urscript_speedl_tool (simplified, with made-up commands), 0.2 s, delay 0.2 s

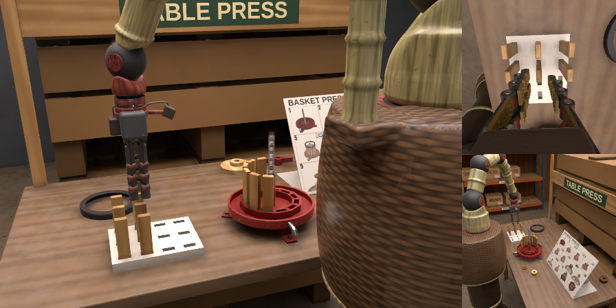R -213 370 869, 0 100 0, -32 0 95, 30. Base. Camera 526, -1 32 95, 100 2 0

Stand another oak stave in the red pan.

speedl(in_tool([0.003, 0.001, 0.090, 0.00, 0.00, 0.00]), a=5)
rq_move(197)
set_base([0.000, 0.000, 0.00])
